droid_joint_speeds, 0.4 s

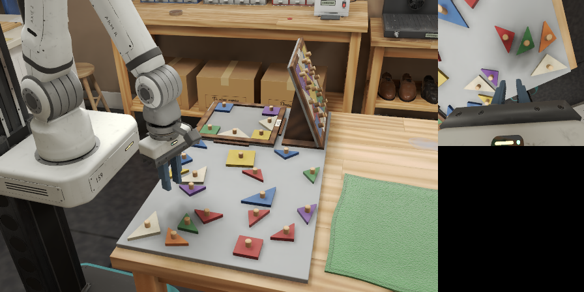R joints 16 13 136 1 31 5, 399 -92 969, 0 1 -100, -36 -93 -1, 22. Torso joints 538. Base. Camera 752 -755 1504, -29 80 -52, 95 31 -5

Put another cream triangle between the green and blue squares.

[0.56, 0.14, -0.13, 0.01, -0.01, -0.85, 0.80, 0.000, 0.000, 0.000, 0.000]
